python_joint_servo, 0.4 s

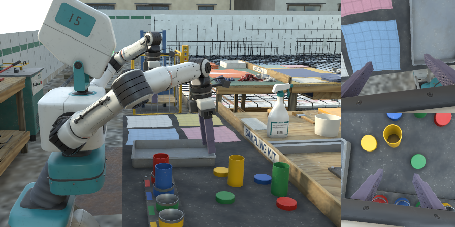R joints 133 37 -115 92 -63 87 -132, 494 -198 161, 15 0 -99, 1 -100 0, 76. L joints 142 58 -102 105 -55 113 -129, 348 293 228, 0 0 -100, 0 -100 0, 128. Torso joints 216. Base. Camera 232 -1326 558, 12 96 -24, 99 -12 0
right.servo_j([2.327, 0.638, -2.004, 1.606, -1.098, 1.519, -2.299])
right.gripper.move(0.076)
left.servo_j([2.471, 1.016, -1.786, 1.834, -0.953, 1.974, -2.244])
left.gripper.move(0.128)
torso.move(0.216)
base.move(0.000, 0.000, 0.000)

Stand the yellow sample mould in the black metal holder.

right.servo_j([2.246, 0.541, -1.999, 1.446, -1.150, 1.458, -2.351])
left.servo_j([2.471, 1.016, -1.786, 1.834, -0.952, 1.974, -2.244])
